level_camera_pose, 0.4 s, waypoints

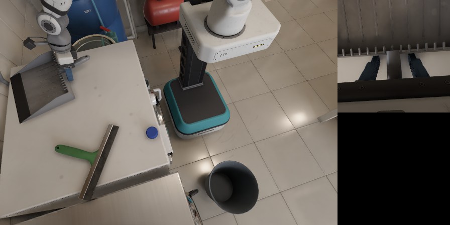R -432 566 441, -29 94 -17, -51 0 86, 55. Camera 1436, -2 91 41, 100 2 0
R392641360471594483449500586055

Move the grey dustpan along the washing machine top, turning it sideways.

R392642360471594483449500586000
